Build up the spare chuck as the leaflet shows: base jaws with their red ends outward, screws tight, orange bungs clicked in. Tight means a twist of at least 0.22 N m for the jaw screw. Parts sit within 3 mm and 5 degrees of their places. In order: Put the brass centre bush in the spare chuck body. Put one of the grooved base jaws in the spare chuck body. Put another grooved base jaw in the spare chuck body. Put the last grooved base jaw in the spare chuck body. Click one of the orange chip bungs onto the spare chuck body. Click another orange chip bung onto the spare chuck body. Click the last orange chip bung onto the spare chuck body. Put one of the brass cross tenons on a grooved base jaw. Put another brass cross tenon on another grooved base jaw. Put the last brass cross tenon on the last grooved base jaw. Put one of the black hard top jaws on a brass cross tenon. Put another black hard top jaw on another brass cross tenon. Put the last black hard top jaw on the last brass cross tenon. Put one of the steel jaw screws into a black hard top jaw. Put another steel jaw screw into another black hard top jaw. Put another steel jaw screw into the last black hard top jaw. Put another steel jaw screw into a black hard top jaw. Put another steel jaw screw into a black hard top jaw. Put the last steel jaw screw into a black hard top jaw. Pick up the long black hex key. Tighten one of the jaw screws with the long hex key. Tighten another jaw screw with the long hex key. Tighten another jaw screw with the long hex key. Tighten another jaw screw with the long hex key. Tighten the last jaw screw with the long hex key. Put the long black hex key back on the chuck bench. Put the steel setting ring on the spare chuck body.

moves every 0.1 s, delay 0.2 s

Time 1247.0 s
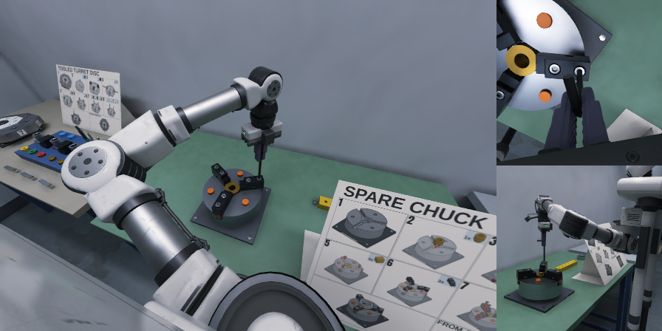C545 R511595347500600500593500538008e440555293

R502500500501558500500
R502500500501552500500
R502500500500543500500
R501500500500525500500
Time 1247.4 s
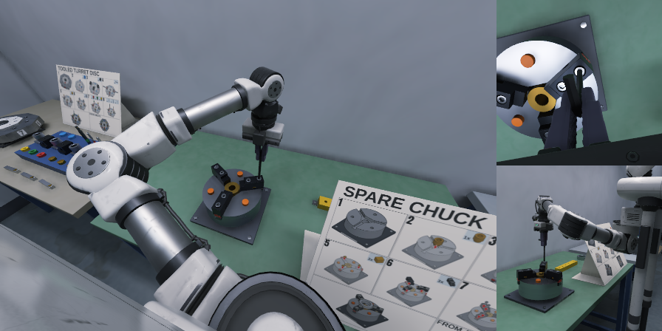C545 R512595347500600500590500457008e440557294

hold
R500500500501502499500
hold
hold
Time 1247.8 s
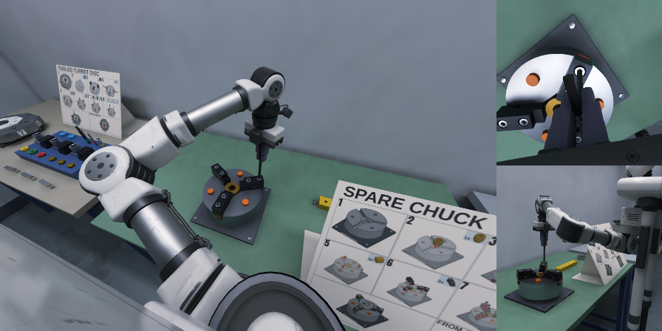C545 R512595347500600499573500432008e441561297

R500499501500496500500
R500497501500492500500
R500494501501486500500
R499493500501479500500e500488495
